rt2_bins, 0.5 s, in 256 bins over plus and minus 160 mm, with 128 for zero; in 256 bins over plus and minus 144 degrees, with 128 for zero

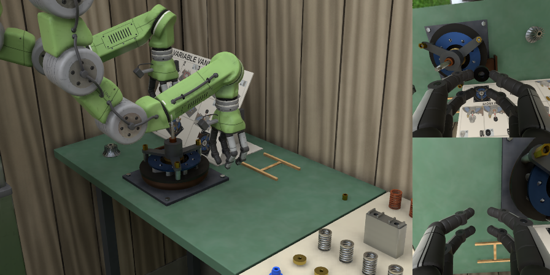R 490 -226 106, 1 0 -100, 4 100 0, 21, tips 18 -19 146, 18 18 147, -18 18 146, -18 -19 146. L 463 22 194, 1 1 -100, 11 99 1, 25, tips 18 20 146, 18 -21 147, -18 -16 146, -18 17 146. Base. Camera -410 -1287 773, 56 72 -40, 78 -62 -3

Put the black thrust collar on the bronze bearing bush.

0 128 128 128 128 128 128 212 128 128 128 128 128 128 128 128 128 128 128 128 120 97 135 128 128 144 238 128 125 127 128 133 126 128 132 127 128 123 126 128 128 128
